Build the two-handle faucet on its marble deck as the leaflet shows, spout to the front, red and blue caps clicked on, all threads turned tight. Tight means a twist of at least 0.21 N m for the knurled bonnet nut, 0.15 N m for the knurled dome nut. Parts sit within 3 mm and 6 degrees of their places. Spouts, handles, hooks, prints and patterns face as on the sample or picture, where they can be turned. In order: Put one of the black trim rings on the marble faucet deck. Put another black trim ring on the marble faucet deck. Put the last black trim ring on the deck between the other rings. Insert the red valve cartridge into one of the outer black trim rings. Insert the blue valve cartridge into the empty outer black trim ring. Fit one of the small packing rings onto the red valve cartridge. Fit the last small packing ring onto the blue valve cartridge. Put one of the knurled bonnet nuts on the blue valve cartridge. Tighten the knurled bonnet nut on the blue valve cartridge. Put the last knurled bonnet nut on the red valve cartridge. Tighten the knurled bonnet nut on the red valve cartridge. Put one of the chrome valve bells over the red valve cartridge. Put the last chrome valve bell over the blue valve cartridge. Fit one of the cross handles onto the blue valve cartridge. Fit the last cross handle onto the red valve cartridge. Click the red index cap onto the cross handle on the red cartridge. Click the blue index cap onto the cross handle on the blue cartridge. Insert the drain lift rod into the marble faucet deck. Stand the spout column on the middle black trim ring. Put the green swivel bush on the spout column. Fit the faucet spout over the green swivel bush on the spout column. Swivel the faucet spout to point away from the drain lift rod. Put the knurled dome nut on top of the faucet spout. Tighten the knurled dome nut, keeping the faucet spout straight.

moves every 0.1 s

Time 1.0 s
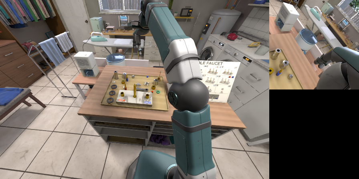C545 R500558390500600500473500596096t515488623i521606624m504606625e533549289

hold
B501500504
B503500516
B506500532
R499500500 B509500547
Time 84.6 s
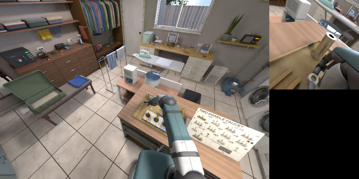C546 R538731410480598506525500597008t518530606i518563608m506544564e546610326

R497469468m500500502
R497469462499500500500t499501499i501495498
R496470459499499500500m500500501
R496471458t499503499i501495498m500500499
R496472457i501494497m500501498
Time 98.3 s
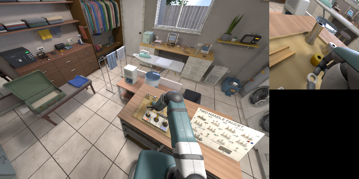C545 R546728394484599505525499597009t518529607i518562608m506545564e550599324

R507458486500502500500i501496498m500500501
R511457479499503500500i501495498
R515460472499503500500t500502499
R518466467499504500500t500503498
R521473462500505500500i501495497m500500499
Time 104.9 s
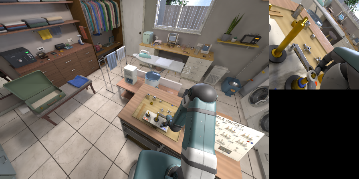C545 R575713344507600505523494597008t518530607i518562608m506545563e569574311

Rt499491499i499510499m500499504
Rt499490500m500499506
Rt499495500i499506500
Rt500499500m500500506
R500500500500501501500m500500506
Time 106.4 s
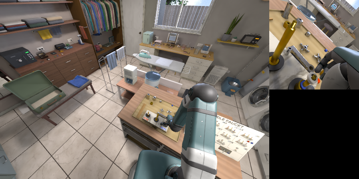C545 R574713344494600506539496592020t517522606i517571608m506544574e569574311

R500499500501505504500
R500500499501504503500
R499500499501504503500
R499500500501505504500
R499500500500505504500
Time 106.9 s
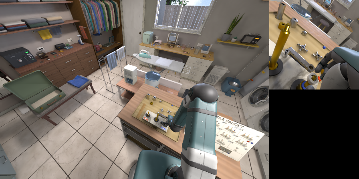C545 R574713344488599509548498588020t517522606i517571608m506544574e569574311

R500500500500504503500
R500499500501504503500
R499499499501505504500
R499500499500505504500
R499500500500504503500
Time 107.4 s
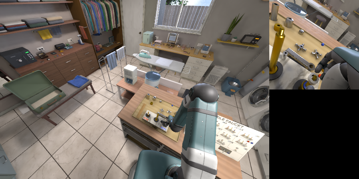C545 R573713344482598511555501584020t517522606i517571608m506544574e569573310

R500500500501504503500
R500499500501504503500
R499499500500504503500
hold
R500500500500501501500
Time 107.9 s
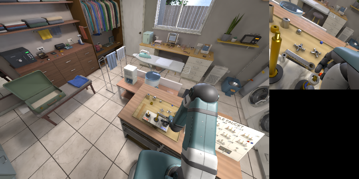C545 R572712344478597513560503580020t517522606i517571608m506544574e569573310

hold
hold
Rt501505500i501495500
hold
Rt500504500i501495500
Rt500502500i501495500
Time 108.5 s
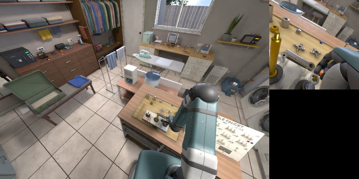C545 R573712344478597513560503580014t518527606i518567608m506544574e569573310

Ri501495500
Rt500502500i500495500
Rt500503500i499500500
Rt500504500
Rt500501499i500497499
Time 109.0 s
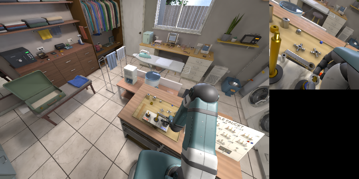C545 R573712344478597513560503580009t517529607i518564608m506544574e569573310

Rt501505497i502491496m500500498
Rt501510495i503486493m500500497
Rt501513494i503486492m500500497
Rt501514494i502485492m500500497
Rm500500497
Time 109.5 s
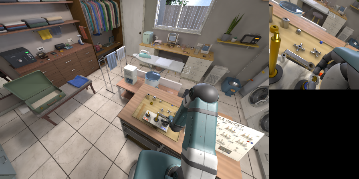C545 R573712344478597513560503580008t518530606i518562608m506544570e569573310

Rm500500497
Rm500500497
hold
Rm500500497
hold
hold
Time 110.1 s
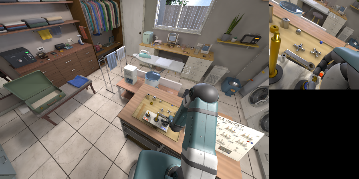C545 R572712344478597513560503580008t518530607i518562608m507544565e569573310

R500502499t501512494i503485492m500501498
R500503499t501511494i503486493
R500505499t500510495i502487494
R500507500i502488494m500500499
R500508500t500509496
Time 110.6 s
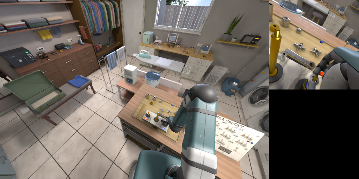C545 R573714344478597513560503580008t518531606i518562608m507545563e569575311

R500508500t500508496
R500506499i502489494
hold
hold
Ri502489495
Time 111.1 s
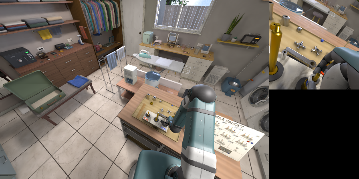C545 R573716343478597513560503580008t518531606i518562608m507545563e570577312

R500502500
R500506500t500507497
R501511500
R501513500
R501511500
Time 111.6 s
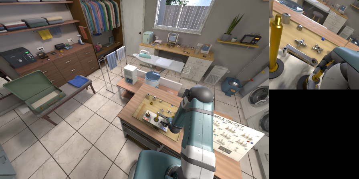C545 R573719344478597513560503580008t518530606i518561608m507545563e570580314

R500507500
hold
R500502499500500500500
hold
hold
R500500500
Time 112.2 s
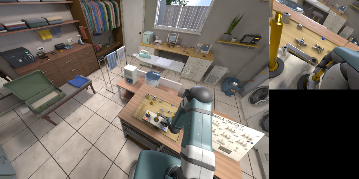C545 R573720344479597513560502580007t518531606i518561607m507545563e571581314

hold
hold
hold
R500500500
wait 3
Ri502491496
Rt500503498i501495498
Rt500499500i499500500
Rt500497500i500502500
Rt499495500i499504500
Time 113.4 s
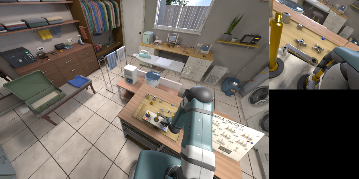C545 R573720344479597513560503580010t518529607i518563608m507545563e571581314

Rt499492500i499508499m500499503
Rt499494500i499508499m500499506
Rt500498500i500505500
Ri500501500m500500506
R500495500t500501500m500500506
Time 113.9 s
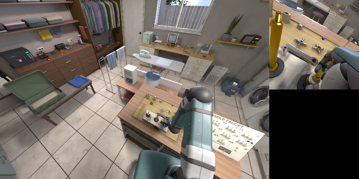C545 R573720344479597513560503580019t517523607i517571608m507544570e571581314

R500489500
R500484499m500500503
R500481500
R500485500
hold
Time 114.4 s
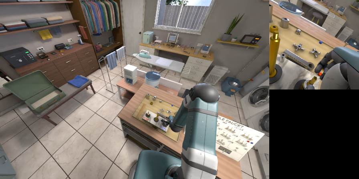C545 R573712344479597513560502580019t517523607i517570607m507544574e569573310

hold
hold
Rt500499502i500501503m500500502
Rt501494509i500509512m499501514
Rt501481516i502523517m498512534
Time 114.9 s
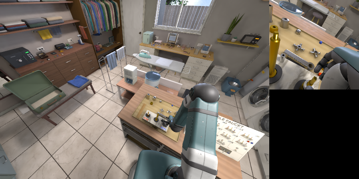C545 R573712344479597513560503580025t518520612i517576616m506543582e569573310

Rt501471515i503530513m499542547
Rt498471508i506524505m501555536
Rt498483501i506512499m502550517
Rt497492498i504504499m502528502
Rm500512500
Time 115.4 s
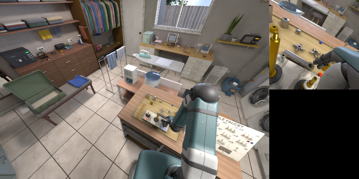C545 R573712344479597513560503580096t516489623i523604625m507604625e569573310

hold
Rt500499500m500502500
hold
hold
R501492500t500517502i500488501m500488500
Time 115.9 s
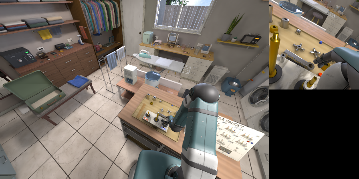C545 R573712343479597513560503580096t515488623i524606624m506606625e569573310

R503483502501501500500t500512501
R510473507501503501500t500513500i500487500m500488500
R520471513501506501500t500510500i500489500m500488500
R531487520502507501500t500501500i500499500m500497500
R538507525502508501500t500506500i500497500m500497500
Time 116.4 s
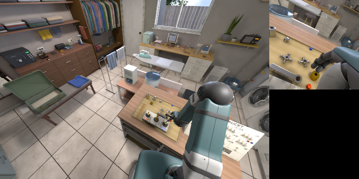C545 R583702351479596518567501574070t515505625i524589626m506589625e571564303

R539522526502508501500i500496500m500495500
R538530524502508501500t500504500i500496500m500495500
R534533521502507500500t500503500i500496500m500495500
R529534517502505500500t500506500
R520528511t499500500i501500500m500499500
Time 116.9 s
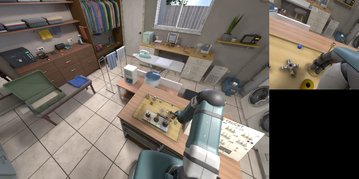C545 R600718363480595522576501565058t515511624i524584625m506584625e582582310

R510520504501501499500t500506500i500497500m500496500
R504510500t500498500i500499500m500499500
hold
Rt500497500m500502500
Rm500501500
R500501500t500505500i500495500m500495500
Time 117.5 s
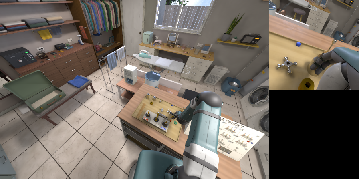C545 R602722363480595523576500565058t515510624i524583625m506583625e584587312

R500504501m500495500
R501508501i500495500m500495500
R501511501t500504500i500495500m500495500
R501512500t500504500i500495500m500495500
R501511500t500504500i500495500m500495500
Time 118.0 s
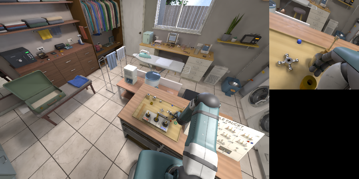C545 R603727364480595523576500565044t515517624i524575625m506575625e584592313

R501509500t500504500i500495500m500495500
R500505500t500504500i500495500m500495500
Rt500504500i500495500m500495500
R500500500t500505500i500495500m500495500
Rt500505500i500495500m500495500
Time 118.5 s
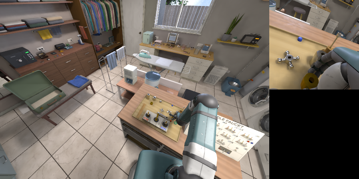C545 R603729364481595523576500565031t515522625i524568626m506568626e585594314

Rt499500500i500494500m500499500
Rt500504499i500498499m500498499
Rt501511498i499497499m500496498
R500499500t502517496i499495498m500493497
R500493500t502517496i499493498m500493497
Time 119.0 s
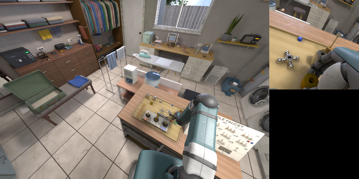C545 R603729364481595523576500565028t515524624i524566625m506567625e585594314

R498485498t501517496i499492498m500491497
R491473494t501516496
R483464488500498500500i499492498
R476461483500497500500
R470461479500496500500
